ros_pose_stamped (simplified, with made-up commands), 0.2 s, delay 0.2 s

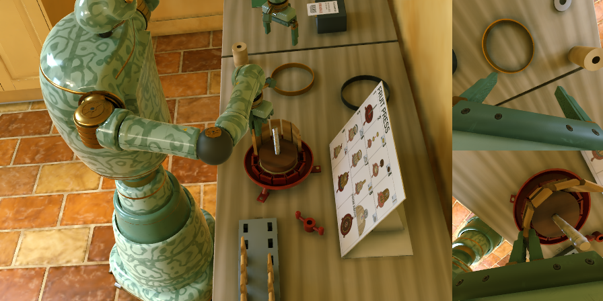R 425 -38 163, 0 0 -100, 89 -46 0, 7. L 496 421 152, 0 0 -100, -79 62 0, 110. Base. Camera 603 -1290 1489, -15 66 -74, 99 7 -13
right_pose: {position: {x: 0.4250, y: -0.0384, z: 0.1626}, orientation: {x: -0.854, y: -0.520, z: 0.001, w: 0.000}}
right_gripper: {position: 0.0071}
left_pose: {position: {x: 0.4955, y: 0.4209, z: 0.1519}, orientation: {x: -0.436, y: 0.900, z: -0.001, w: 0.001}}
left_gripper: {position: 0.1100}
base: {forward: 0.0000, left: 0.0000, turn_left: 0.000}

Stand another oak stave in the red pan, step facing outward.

right_pose: {position: {x: 0.4261, y: -0.0383, z: 0.1525}, orientation: {x: -0.854, y: -0.520, z: 0.001, w: -0.001}}
right_gripper: {position: 0.0001}
left_pose: {position: {x: 0.4954, y: 0.4207, z: 0.1520}, orientation: {x: -0.436, y: 0.900, z: -0.001, w: 0.001}}
